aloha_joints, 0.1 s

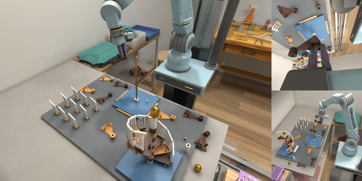R joints 8 16 -24 115 3 70 33, 429 -151 235, 2 24 -97, -99 12 1, 9. Torso joints 503. Base. Camera 939 285 566, -63 -45 -64, -57 82 -1
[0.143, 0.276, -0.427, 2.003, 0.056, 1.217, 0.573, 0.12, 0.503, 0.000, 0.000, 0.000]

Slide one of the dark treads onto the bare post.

[0.039, 0.176, -0.467, 2.040, 0.058, 1.189, 0.908, 0.00, 0.503, 0.000, 0.000, 0.000]
